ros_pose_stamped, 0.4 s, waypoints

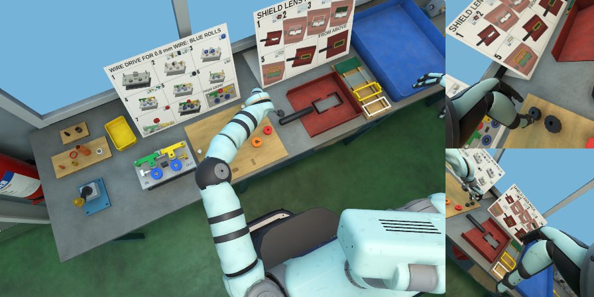R 320 -394 347, 0 0 -100, 100 0 0, 81, tips 13 -10 103, 18 89 104, 3 89 105. L 616 -73 59, 0 -1 -100, -91 42 0, 18, tips 13 -18 105, 13 -61 105, 5 -36 63. Base. Camera 243 240 966, 28 -13 -95, -42 -91 0
right_pose: {position: {x: 0.3203, y: -0.3937, z: 0.3466}, orientation: {x: 0.706, y: 0.708, z: 0.000, w: 0.000}}
right_gripper: {position: 0.0806}
right_thumb: {thumb_x: 0.0126, thumb_y: -0.0102, thumb_z: 0.1033}
right_index: {index_x: 0.0178, index_y: 0.0890, index_z: 0.1043}
right_middle: {middle_x: 0.0034, middle_y: 0.0895, middle_z: 0.1053}
left_pose: {position: {x: 0.6155, y: -0.0725, z: 0.0588}, orientation: {x: 0.538, y: -0.843, z: 0.002, w: 0.002}}
left_gripper: {position: 0.0181}
left_thumb: {thumb_x: 0.0130, thumb_y: -0.0178, thumb_z: 0.1048}
left_index: {index_x: 0.0132, index_y: -0.0607, index_z: 0.1054}
left_middle: {middle_x: 0.0051, middle_y: -0.0363, middle_z: 0.0626}
base: {forward: 0.0000, left: 0.0000, turn_left: 0.000}

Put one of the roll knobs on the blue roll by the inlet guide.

right_pose: {position: {x: 0.3206, y: -0.3934, z: 0.3466}, orientation: {x: 0.706, y: 0.708, z: 0.000, w: 0.000}}
left_pose: {position: {x: 0.6143, y: -0.0706, z: 0.0239}, orientation: {x: 0.541, y: -0.841, z: 0.002, w: 0.002}}
left_thumb: {thumb_x: 0.0131, thumb_y: -0.0176, thumb_z: 0.1049}
left_index: {index_x: 0.0128, index_y: -0.0602, index_z: 0.1051}
left_middle: {middle_x: 0.0051, middle_y: -0.0368, middle_z: 0.0624}
base: {forward: 0.0000, left: 0.0001, turn_left: 0.000}
